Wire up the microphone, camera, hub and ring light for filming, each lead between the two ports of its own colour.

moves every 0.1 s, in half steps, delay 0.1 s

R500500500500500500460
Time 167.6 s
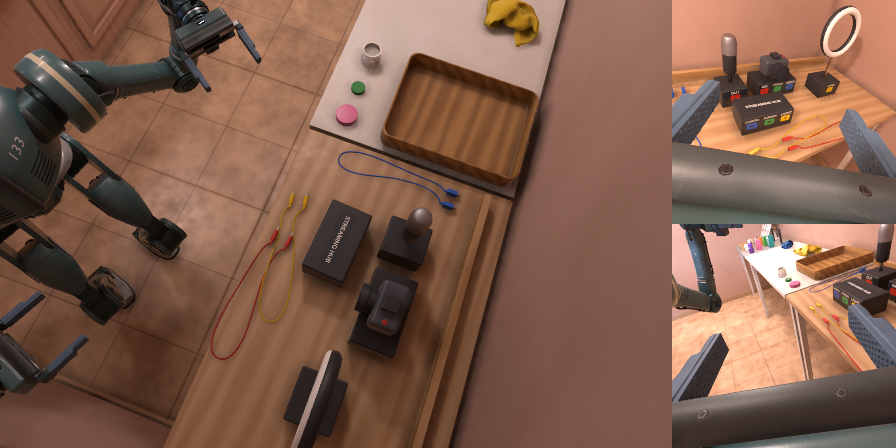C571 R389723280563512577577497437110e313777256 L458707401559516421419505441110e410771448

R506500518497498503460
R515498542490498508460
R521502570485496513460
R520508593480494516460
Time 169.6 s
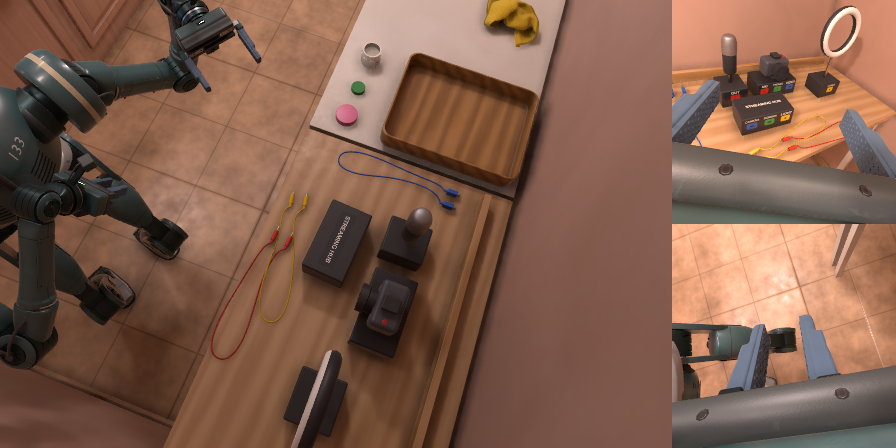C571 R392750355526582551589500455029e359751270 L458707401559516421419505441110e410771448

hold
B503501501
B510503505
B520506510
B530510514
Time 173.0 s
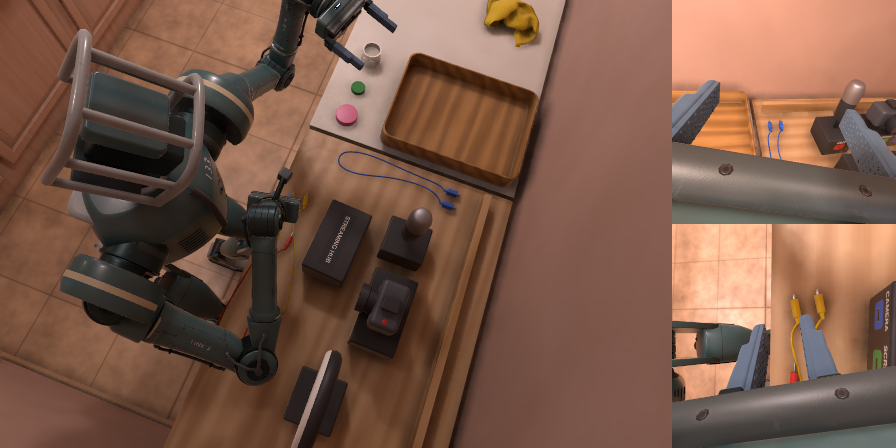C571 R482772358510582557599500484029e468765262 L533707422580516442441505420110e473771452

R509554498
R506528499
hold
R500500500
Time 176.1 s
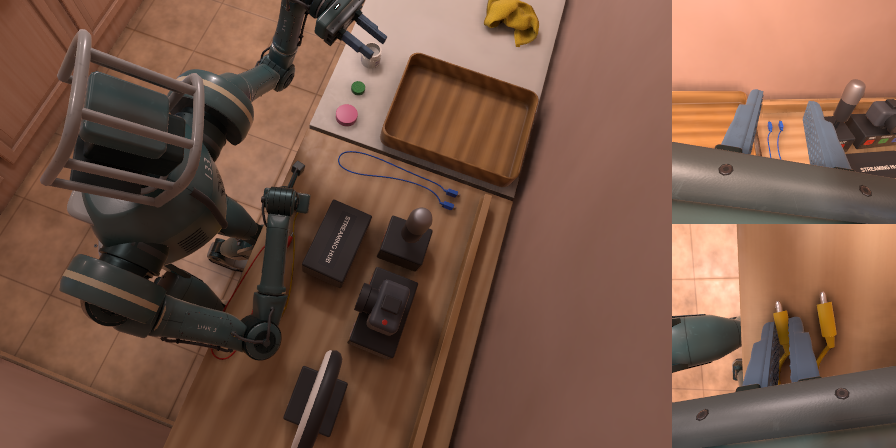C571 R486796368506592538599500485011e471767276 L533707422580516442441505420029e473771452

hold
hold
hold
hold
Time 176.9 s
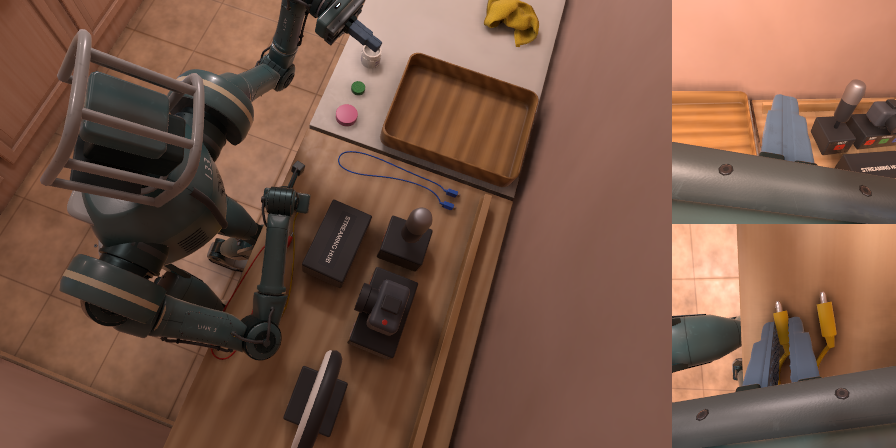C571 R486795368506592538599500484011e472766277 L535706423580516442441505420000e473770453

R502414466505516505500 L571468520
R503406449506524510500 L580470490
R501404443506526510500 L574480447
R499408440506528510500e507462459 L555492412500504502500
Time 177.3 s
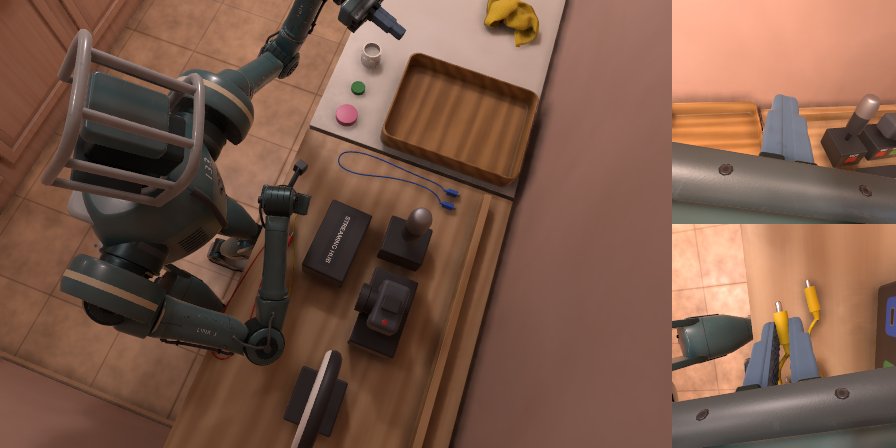C571 R487776360507591540596505471011e475759271 L549700424580516442440505420000e477760458

R498412436508530510500e505452450 L535500393503512505500
R499416434508530508500e501442434 L520508386505522507500
R498418430510530509500e492440426 L509516381506530508500
R496432437508526508500 L501516398506528508500
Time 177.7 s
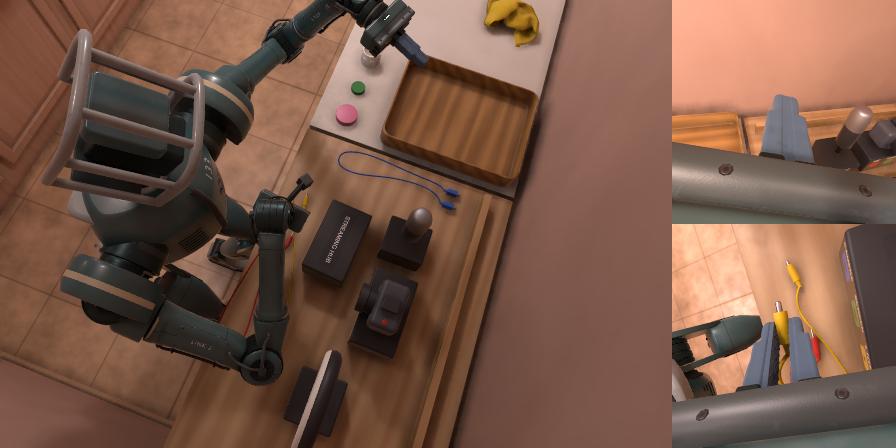C571 R486757346511589544587513452011e475748258 L557701401572521434431505427000e480748462

R496454454507520506500 L498512430506522508500
R497470469505514503500 L495510452505516505500
R498476471503512503500e488484473 L495510458503514503500e495448513
R499476469503512503500e486474464 L496510456503514503500e491440514
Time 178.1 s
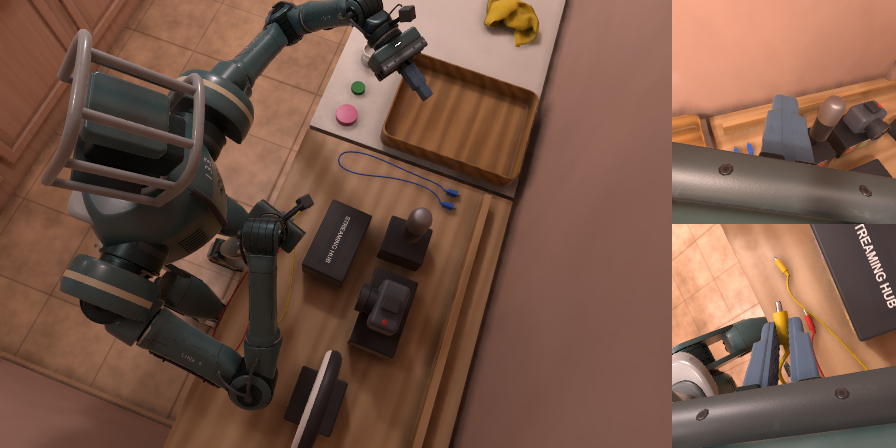C571 R486748338514587547579519442011e473745252 L557703388561527426422505437000e480739464

R497474469503512503500e482470461 L497508460503514503500e503452507
R495474466506514501500e480480463 L497510460503514505500e524492487
R496474462506516501500 L496512454505516505500e547524472
R497476458505516503500 L493514449507518504500e558536460
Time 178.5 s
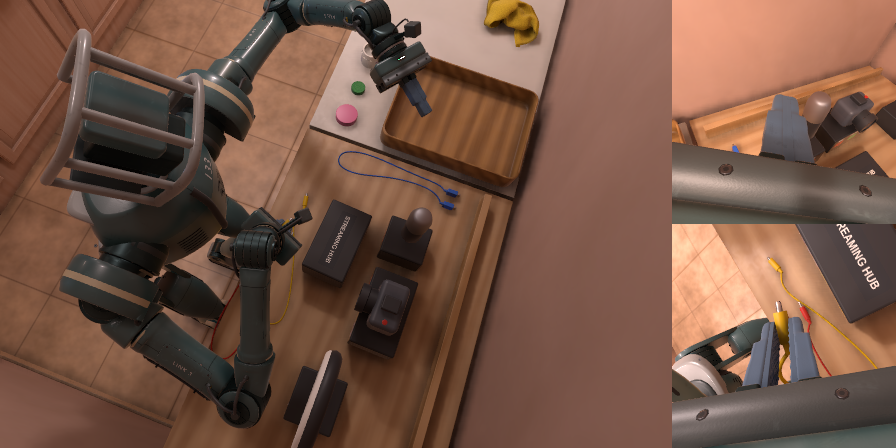C571 R485742330518586548572523434011e468740242 L556705378551531420415504447000e484733463

R496474456505516503500 L493512449505518503500
R493472441510522502500 L492516437507522506500
R492468420512528503500 L486522417511528507500
R489472403514532503500 L483526404515534506500
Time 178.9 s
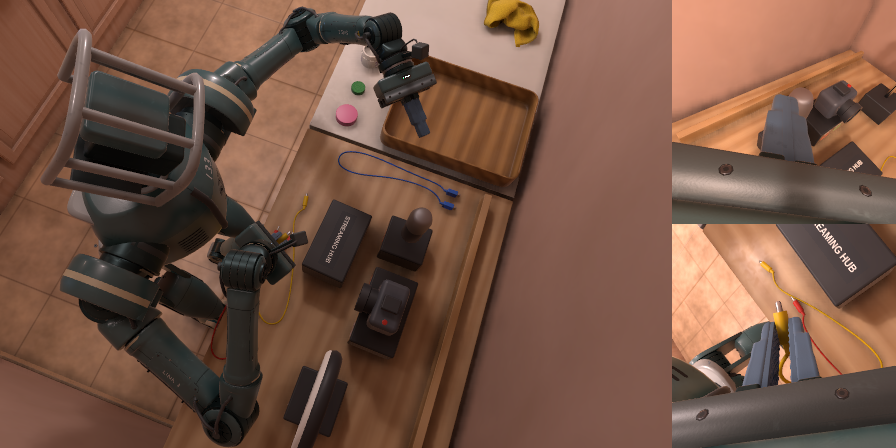C571 R484736318523583551561528426011e459739232 L555708366537537415408503461000e498739451

R488480399514534503500 L481530403515536506500
R486494398514536501500 L479530405514536503500
R487506396515536499500 L476532406514536503500
R487520403513532499500e371542462 L477532411514534503500
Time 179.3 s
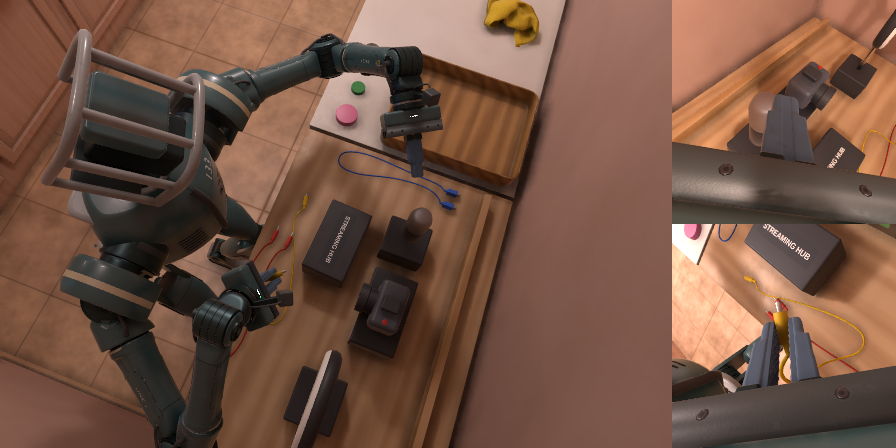C571 R482732299534579552542536417011e442742221 L551714347516546413401503483000e509740438

R492530410513530499500e368542476 L476532415514532503500
R493536421513530499500e364530485 L479532421512528501500
R495540431509526496500e375520498 L480530428510526500500
R495542441507522495500e410540516 L480526434510524500500
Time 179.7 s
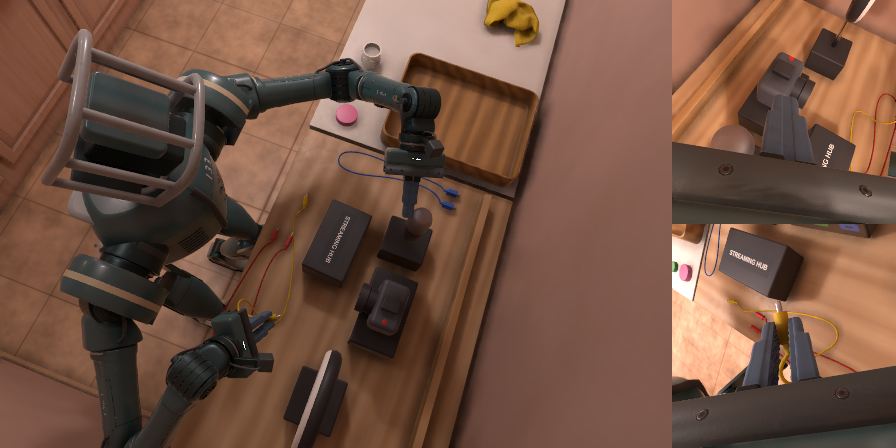C571 R480738279547573550523545414011e414749215 L547721329494555417400501507000e517740421

R498500498500500500500 L502488517498494500500
hold
R498500500
hold
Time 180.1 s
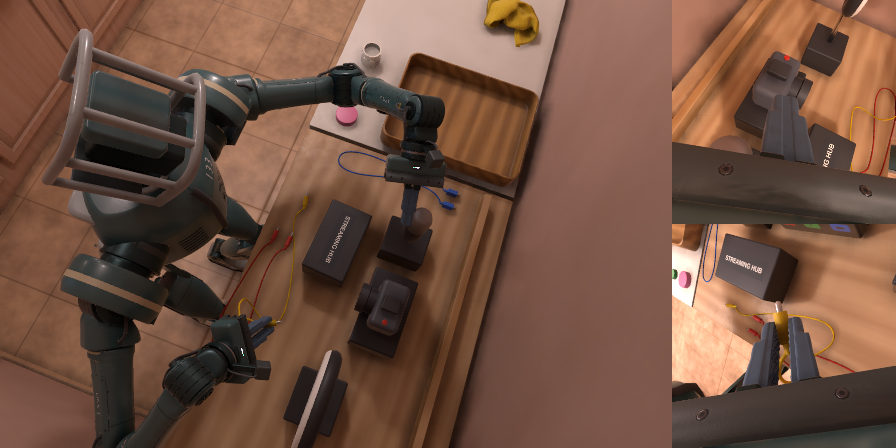C571 R480738279547573550522545413011e412749214 L546721328493556417400501510000e518740420

L500502498
hold
B500502501
B500507500
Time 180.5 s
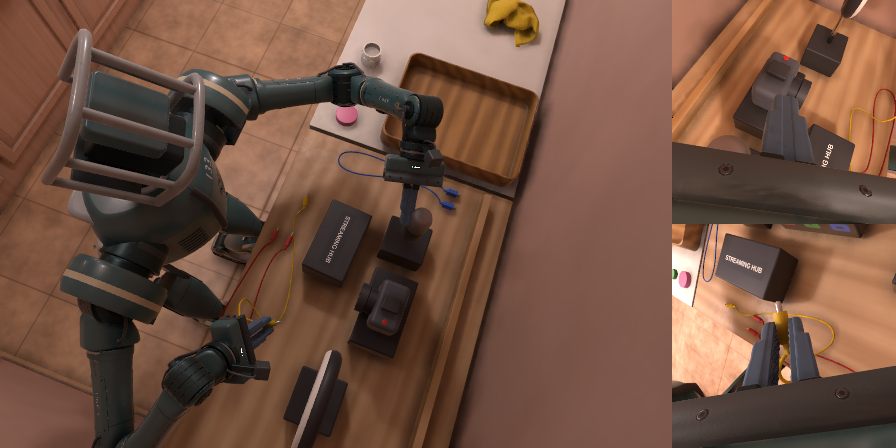C571 R480738279547573550522545413011e412749214 L546721328493556417400501510000e518740420

B500515500
B500522500
B500525500
B500522500
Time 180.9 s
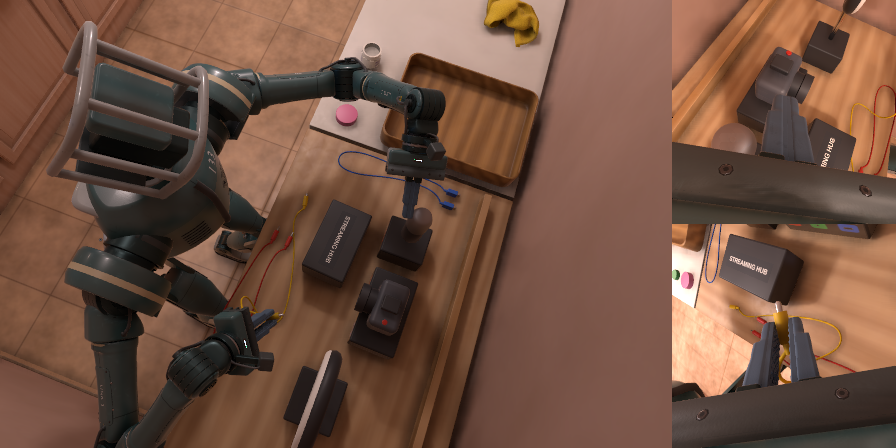C571 R482738284547573550522545413011e414749220 L548721333493556417400501509000e520740425

B500514500
hold
hold
hold
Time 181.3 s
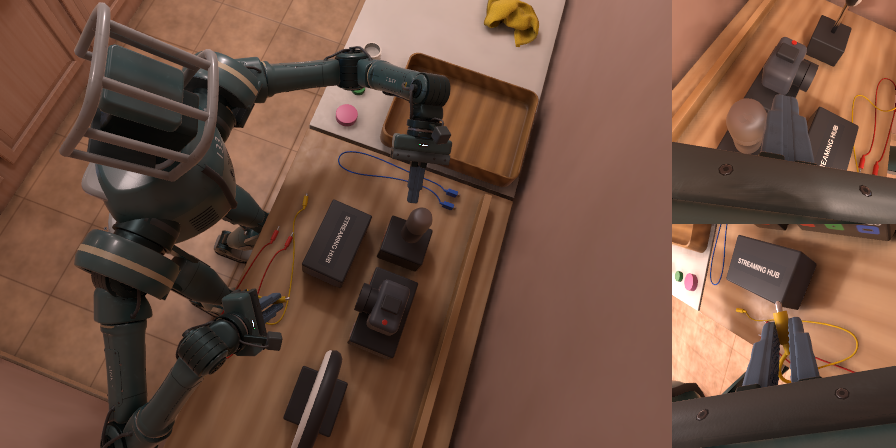C571 R484738290547573550522545413011e417749226 L550721339493556417400501509000e522740431

hold
hold
hold
R500506473502506498500 L477494493503502497500
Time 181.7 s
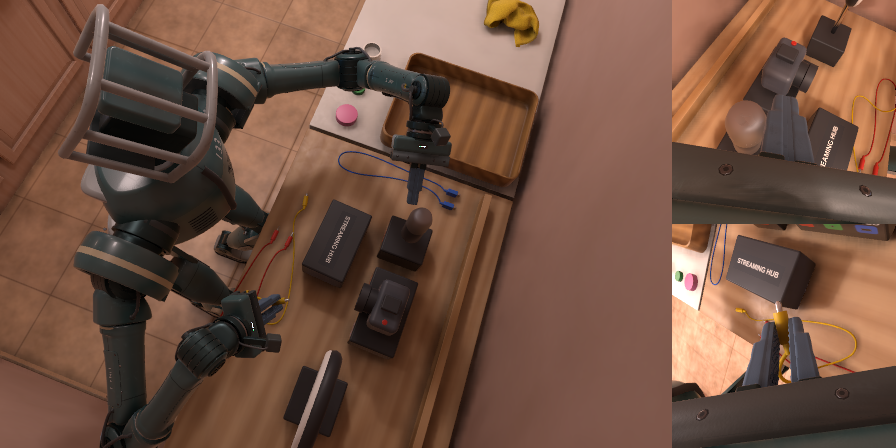C571 R484738290547573550522545413011e416749225 L550721339493556417400501509000e522740431

R502514447505512497500e437512504 L453490483508506492500
R499526434507518497500e443544518 L437488469511508488500
R499538432507520497500e454568531 L437490461513510487500
R499552432507522495500e451582544 L435494452514510485500
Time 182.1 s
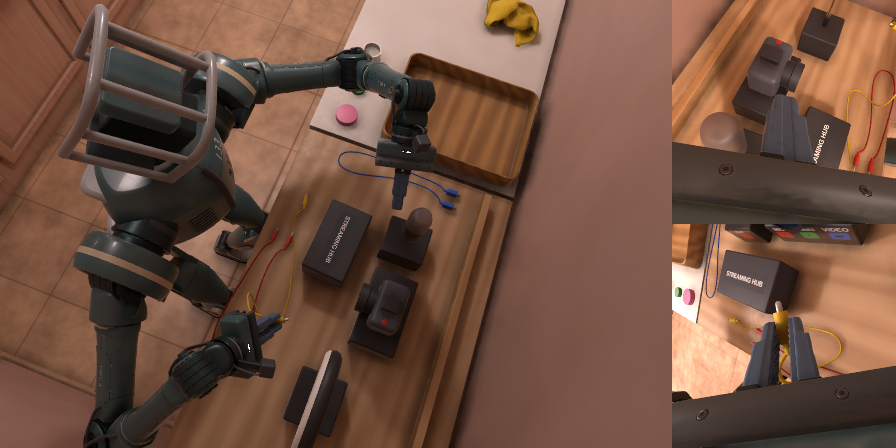C571 R484743278554569548513549414011e405757229 L539719333493562422401508515000e523736428

R498564428509526496500e439578554 L429494441515512481500
R496576427510530494500e433580569 L426498430515514479500
R497584432508530494500 L429504422516516477500
R498588438508530494500 L434510419514516474500
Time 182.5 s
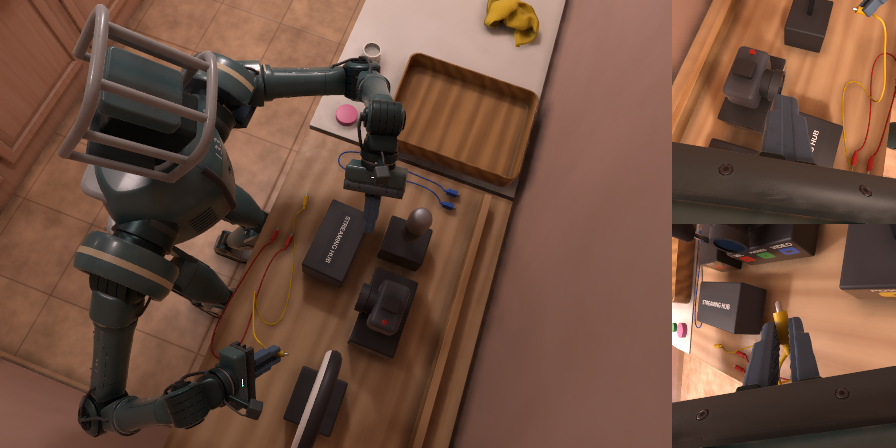C571 R483759263566564540499554416011e392775243 L524719318496571430406520526000e527729414

R496592444508528494500 L439514418514516474500
R497592450508526494500 L443518417513516472500
R498588456506524493500 L448524414511516472500
R498576465504520493500 L452530413509516471500
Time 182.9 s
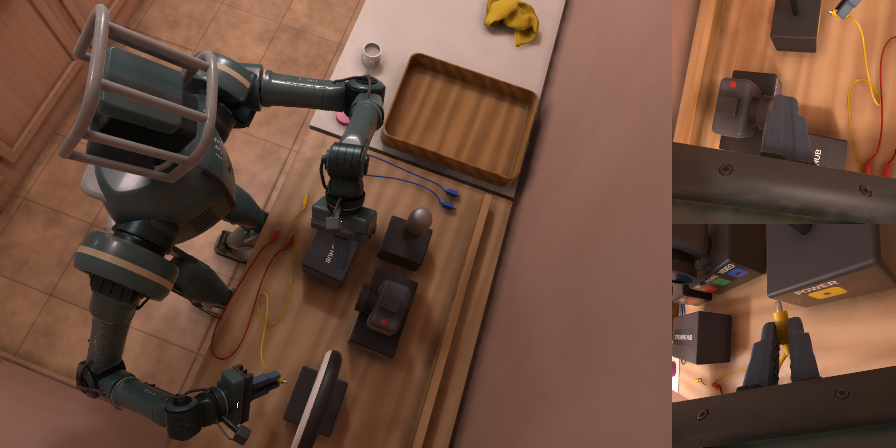C571 R483778252576558530486559421011e382786260 L512723300503578438415535540000e526721395

R499560475503514497500 L456536412507516471500
R499538485502510498500 L460540413505516468500
R501516494 L466548414503516468500
L472554416501516469500
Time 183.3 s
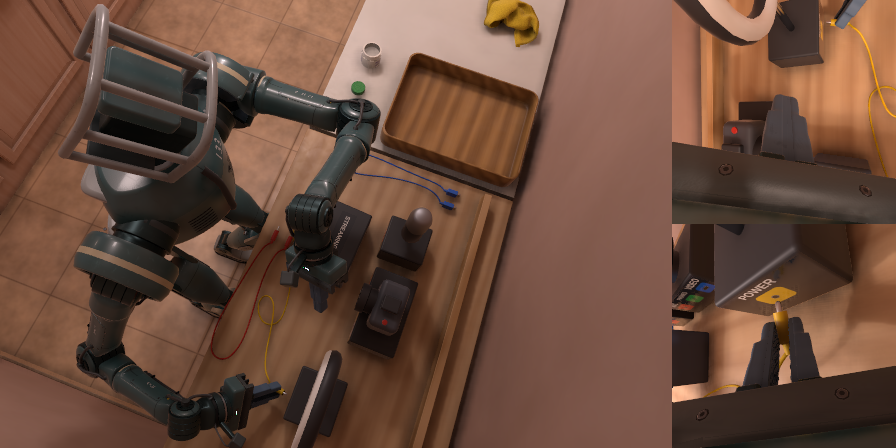C571 R483787248579556525481561423011e380789268 L503732281514579441430551551000e521718378

L478562417498514471500
R500500502 L483570420496514470500
L488576426496516472500
L497580432496514474500
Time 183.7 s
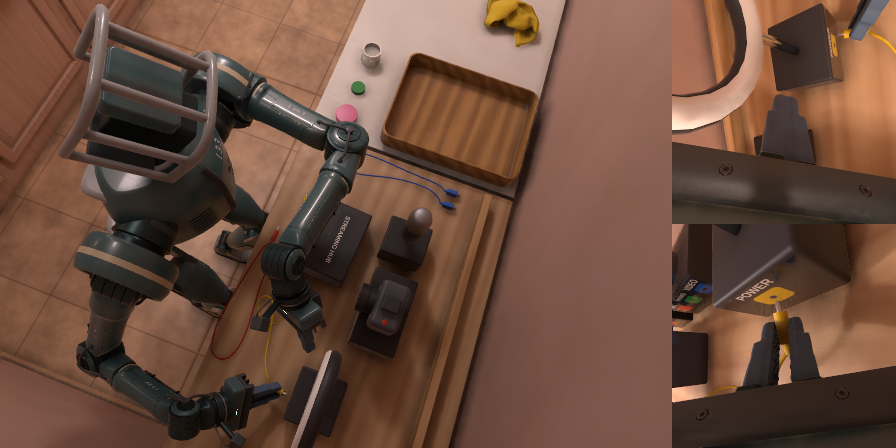C571 R483787248579556525481561423011e380789268 L499746264524575438449564557000e515721366

L504584437494514474500
L507586444493514476500
L511582453494512480500
L512568464493508484500
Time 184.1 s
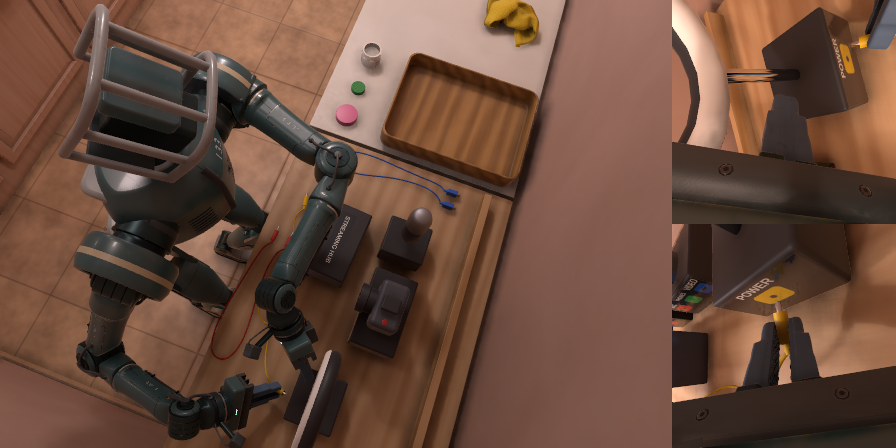C571 R483787248579556525481561423011e380789268 L500762253530568434465573559000e511726360

L512550476494506488500
L509530488
L503514497
L500504500500500500500
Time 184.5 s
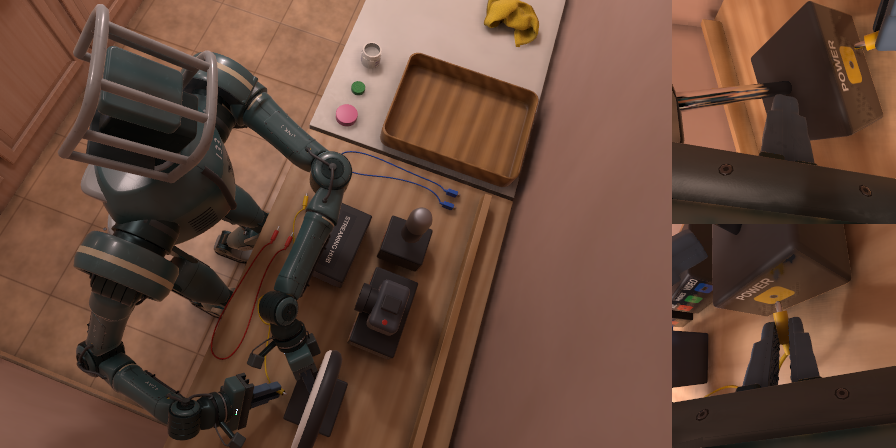C571 R483787248579556525481561423011e380789268 L502771248533564431472577558000e509732358

hold
L502500500
hold
hold
L502500500
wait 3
R500500500501498504500 L500516508
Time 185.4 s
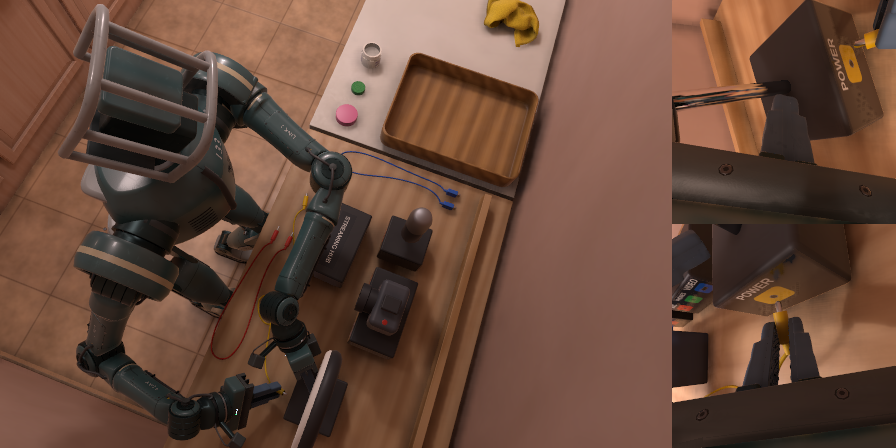C571 R483787248579556525481561423011e380789268 L503771249533564431473577558000e509732358

R502500500502496509500 L501532515
R503500503504494511500 L501536513
R503500505506494512500 L501528504
R503502503506494512500 L502526502
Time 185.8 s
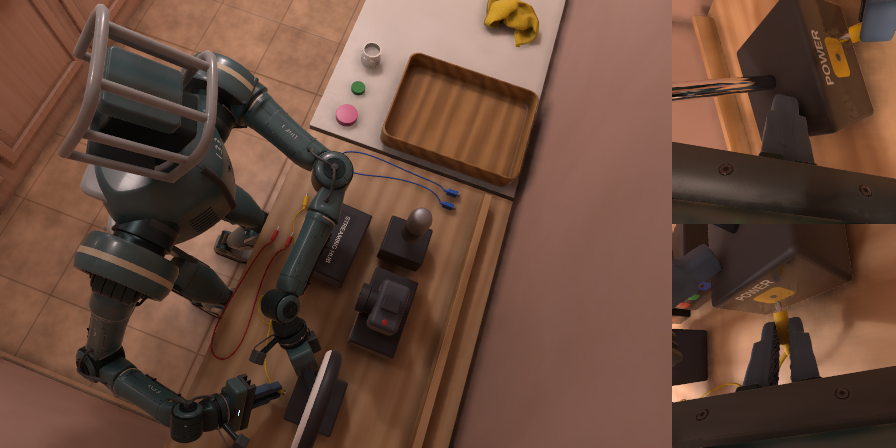C571 R483787249574560529480561424011e382787262 L503775251533563430473578557000e510735360

R504504501505494513500
R504502501505494513500
R504500501504494511500
R504502501504494511500
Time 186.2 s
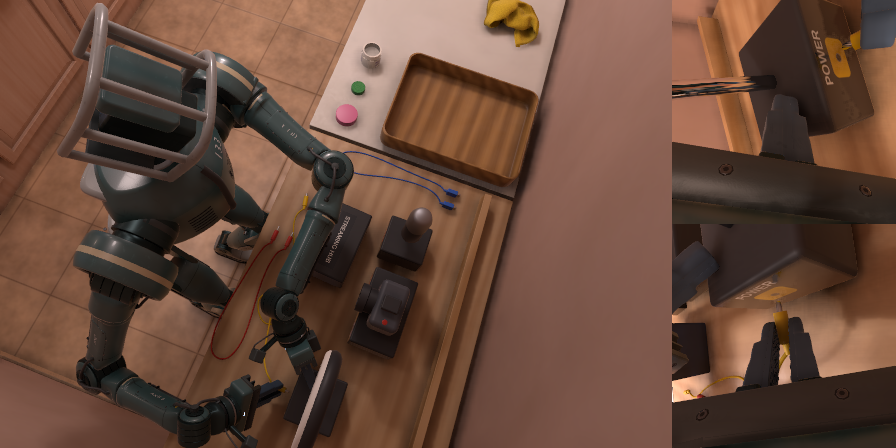C571 R483787249568565533477562425011e384785258 L503775251533562429474578556000e510735360

R504502501506494512500
R504500501506494512500
R504502501503496513500
R502502500504496511500
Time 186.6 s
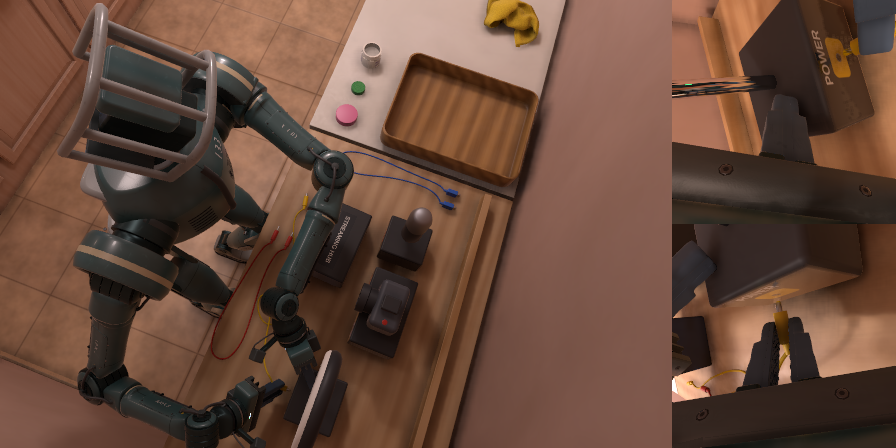C571 R484787250561569538476563426011e387782252 L503775251533562429474579556000e510735360

R502502500503496507500
R504500499501498504500
R509500498
R512502494
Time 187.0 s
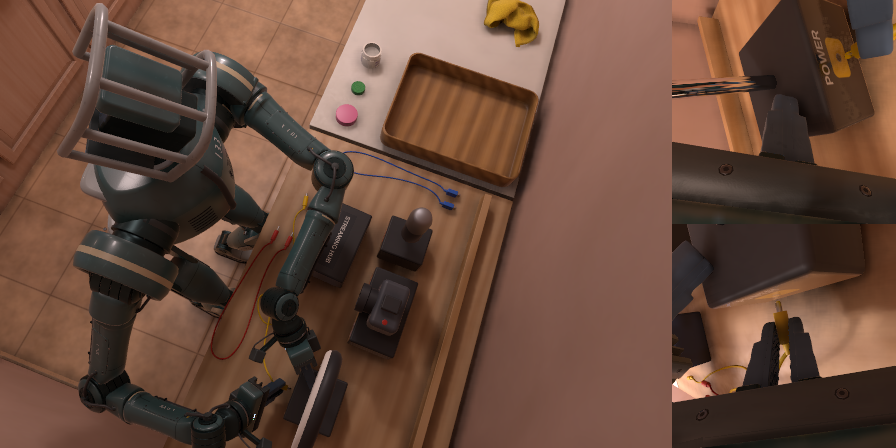C571 R484787250556572541474562426011e389780249 L503775251533562429474579556000e510735360

R512502492
R514500493
R516500491
R518500492
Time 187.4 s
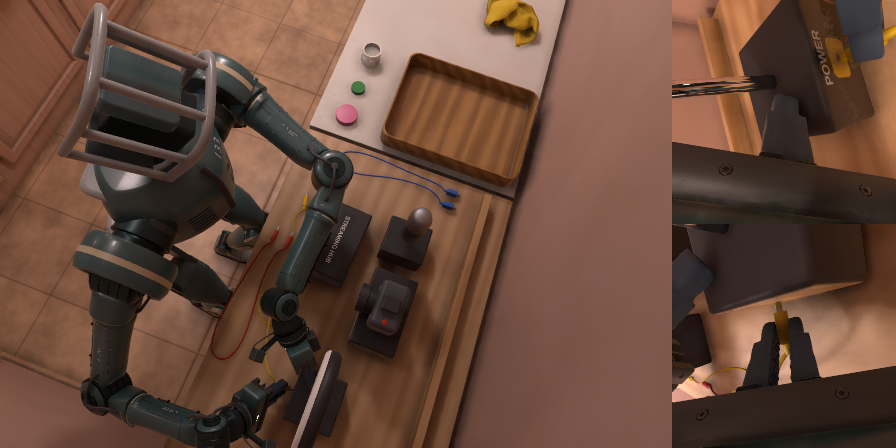C571 R485787250554573541473562426011e391779247 L503775251533562429474579556000e510735360

hold
hold
hold
R515502495 L500522502
